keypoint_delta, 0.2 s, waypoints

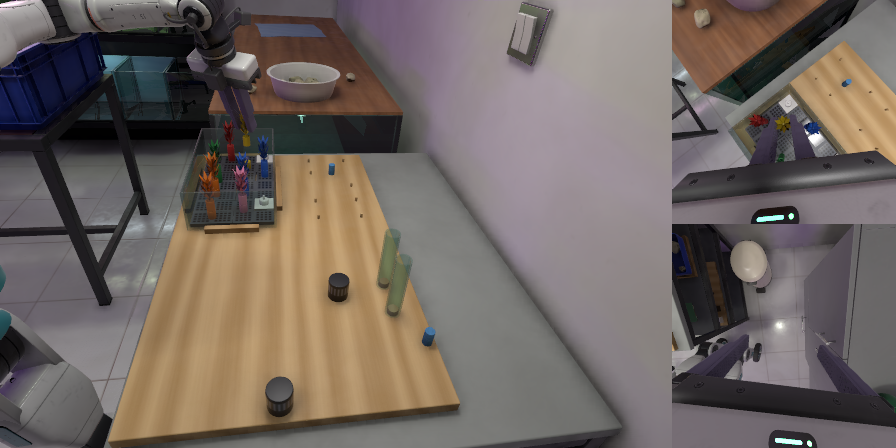R -98 253 -207, 0 100 0, -8 0 -100, 128. L -182 345 828, 14 92 35, 93 0 -38, 22. Base. Camera 486, 4 59 80, 100 -6 0

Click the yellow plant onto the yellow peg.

R500500500 L498519499480500508521500491 B500500500
